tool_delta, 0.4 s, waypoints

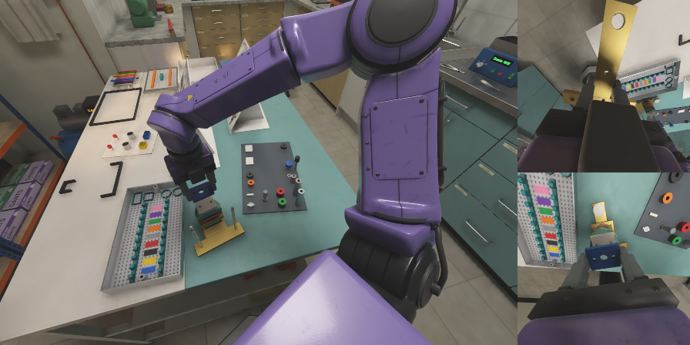R -150 424 314, 0 100 0, 87 0 50, 55. L -547 284 78, 0 100 0, 33 0 94, 34. Base. Head -40 49. Camera 600, 0 75 66, 100 0 0

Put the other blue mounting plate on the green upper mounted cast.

R502500546500499500494 L500500499500500500492 B500500500 E500500
